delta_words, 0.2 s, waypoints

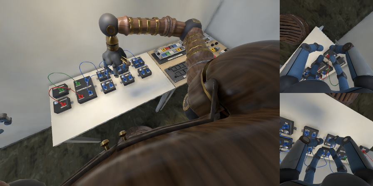R -153 493 427, -9 100 -3, -99 -9 -8, 36, tips 0 -28 179, 27 0 179, 0 28 179, -28 0 179. L -662 460 72, -1 100 0, -89 -1 -46, 36, tips 0 28 179, 27 0 179, 0 -28 179, -27 0 179. Base. Camera 751, 0 88 47, 100 0 0

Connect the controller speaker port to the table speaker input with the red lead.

R right 61 up 5 away 13 ccw 5 tipright 2 open 1t500500500i500500500m500500500r500500500 L near 1 tipaway 0t500500500i501500501m501500500r500500500 B500500500
